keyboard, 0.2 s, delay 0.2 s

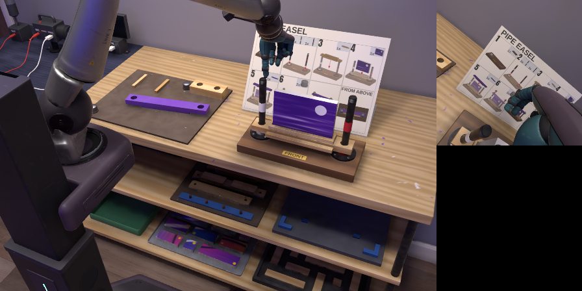R 119 586 1062, -1 100 -2, 42 3 91, 55, tips 15 11 125, 24 81 125, 6 82 125, -10 40 66, -21 39 60. Base. Camera 847, -3 63 78, 100 4 0

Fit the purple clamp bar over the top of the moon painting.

> a37 f13 w21 k1 q1
